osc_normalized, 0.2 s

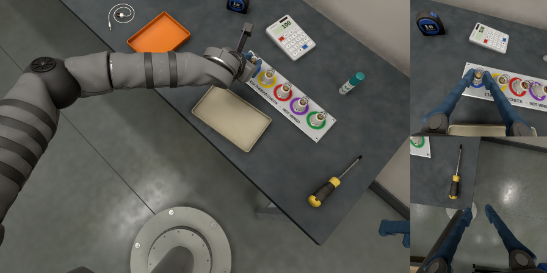R 420 -370 982, 1 0 -100, 1 -100 0, 34. L 736 71 849, 68 -18 -71, -24 -97 1, 20. Camera 283 3 1531, 25 12 -96, 45 -89 0

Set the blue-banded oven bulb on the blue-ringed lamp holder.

[0.000, 0.000, 0.000, 0.000, 0.000, 0.000, 0.46, 0.003, -0.004, 0.000, -0.001, 0.011, -0.001, 0.45]
